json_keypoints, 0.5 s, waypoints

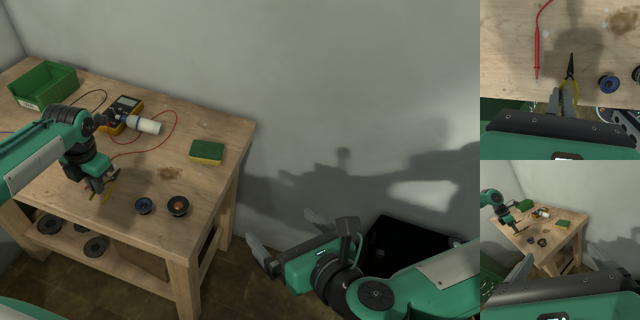R 371 283 217, 63 65 -42, 72 -69 0, 110. L 403 733 57, 1 0 -100, -8 -100 0, 6. Camera 68 290 707, 64 17 -75, 34 -94 7
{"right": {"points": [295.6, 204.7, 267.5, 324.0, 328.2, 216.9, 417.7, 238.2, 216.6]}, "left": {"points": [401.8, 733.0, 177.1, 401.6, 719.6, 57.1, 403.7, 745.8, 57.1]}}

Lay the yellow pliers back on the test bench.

{"right": {"points": [295.5, 204.8, 267.2, 324.1, 328.3, 216.8, 417.7, 238.1, 216.6]}, "left": {"points": [401.6, 736.5, 131.8, 401.6, 726.0, 11.8, 403.4, 745.9, 11.7]}}
